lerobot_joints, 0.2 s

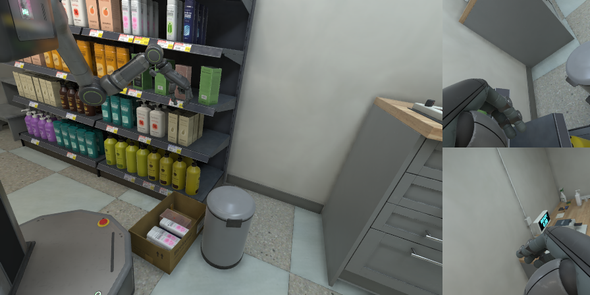R joints 100 13 87 19 -111 86, 712 10 1508, 46 72 -52, 86 -50 8, 114, tips 18 -13 147, 25 124 148, 5 125 149, -15 125 145, -33 123 122. L joints 10 24 125 18 -92 -12, 559 363 766, 10 28 -95, -93 37 1, 24, tips 18 -35 148, 28 -76 150, 7 -77 149, -12 -48 79, -26 -47 71. Torso joints 655. Camera 303 -643 1045, 42 80 -44, 91 -40 13
{"right_j1.pos": 99.5, "right_j2.pos": 13.2, "right_j3.pos": 86.7, "right_j4.pos": 19.3, "right_j5.pos": -111.2, "right_j6.pos": 86.0, "right_grip.pos": 100, "right_thumb_x.pos": 17.8, "right_thumb_y.pos": -12.7, "right_thumb_z.pos": 147.0, "right_index_x.pos": 25.1, "right_index_y.pos": 124.1, "right_index_z.pos": 148.4, "right_middle_x.pos": 4.7, "right_middle_y.pos": 124.6, "right_middle_z.pos": 149.1, "right_ring_x.pos": -14.9, "right_ring_y.pos": 125.1, "right_ring_z.pos": 144.7, "right_little_x.pos": -33.4, "right_little_y.pos": 122.9, "right_little_z.pos": 122.4, "left_j1.pos": 9.8, "left_j2.pos": 23.8, "left_j3.pos": 124.5, "left_j4.pos": 18.4, "left_j5.pos": -91.9, "left_j6.pos": -12.1, "left_grip.pos": 21, "left_thumb_x.pos": 17.8, "left_thumb_y.pos": -35.2, "left_thumb_z.pos": 148.1, "left_index_x.pos": 28.2, "left_index_y.pos": -76.3, "left_index_z.pos": 149.6, "left_middle_x.pos": 7.4, "left_middle_y.pos": -76.9, "left_middle_z.pos": 149.0, "left_ring_x.pos": -11.7, "left_ring_y.pos": -47.7, "left_ring_z.pos": 78.9, "left_little_x.pos": -25.6, "left_little_y.pos": -46.7, "left_little_z.pos": 70.8, "t1.pos": 654.7}

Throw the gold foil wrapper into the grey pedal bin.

{"right_j1.pos": 99.5, "right_j2.pos": 13.2, "right_j3.pos": 86.7, "right_j4.pos": 19.4, "right_j5.pos": -111.2, "right_j6.pos": 86.0, "right_grip.pos": 100, "right_thumb_x.pos": 17.7, "right_thumb_y.pos": -12.6, "right_thumb_z.pos": 147.0, "right_index_x.pos": 25.1, "right_index_y.pos": 124.1, "right_index_z.pos": 148.4, "right_middle_x.pos": 4.7, "right_middle_y.pos": 124.6, "right_middle_z.pos": 149.1, "right_ring_x.pos": -14.9, "right_ring_y.pos": 125.1, "right_ring_z.pos": 144.7, "right_little_x.pos": -33.4, "right_little_y.pos": 122.9, "right_little_z.pos": 122.4, "left_j1.pos": 12.5, "left_j2.pos": 22.9, "left_j3.pos": 120.4, "left_j4.pos": 22.6, "left_j5.pos": -96.0, "left_j6.pos": -23.3, "left_grip.pos": 20, "left_thumb_x.pos": 17.8, "left_thumb_y.pos": -35.0, "left_thumb_z.pos": 148.1, "left_index_x.pos": 28.1, "left_index_y.pos": -76.2, "left_index_z.pos": 149.6, "left_middle_x.pos": 8.1, "left_middle_y.pos": -76.4, "left_middle_z.pos": 149.0, "left_ring_x.pos": -11.7, "left_ring_y.pos": -47.7, "left_ring_z.pos": 79.4, "left_little_x.pos": -25.6, "left_little_y.pos": -46.7, "left_little_z.pos": 71.4, "t1.pos": 654.7}
